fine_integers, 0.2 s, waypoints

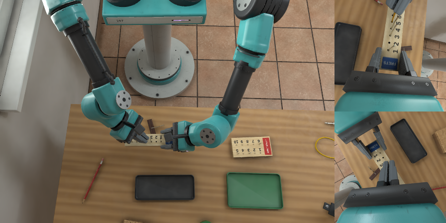R 745 -32 160, 38 58 -72, 90 -42 14, 2. L 741 48 108, 0 -75 -66, -100 0 0, 42. Camera 901 49 972, -29 0 -96, 1 100 0
74489,-3208,16027,-22072,-15012,-10017,175,74065,4797,10816,17133,-17149,7812,4179

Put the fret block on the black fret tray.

74496,-3228,15849,-22075,-15013,-10025,326,74064,4813,10851,17174,-17095,7843,3183
